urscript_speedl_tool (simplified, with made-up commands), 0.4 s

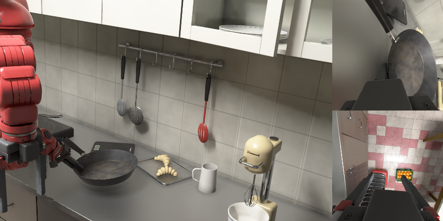R -268 448 703, 0 100 0, -58 0 -81, 80. L -323 801 1511, 59 71 39, 77 -64 1, 6. Camera 862, 2 32 95, 100 -7 0

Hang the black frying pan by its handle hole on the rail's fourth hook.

right: speedl(in_tool([0.000, 0.000, 0.000, 0.00, 0.00, 0.00]), a=5)
right: rq_move(0)
left: speedl(in_tool([0.003, 0.026, 0.024, -0.08, -0.12, 0.25]), a=5)
left: rq_move(255)
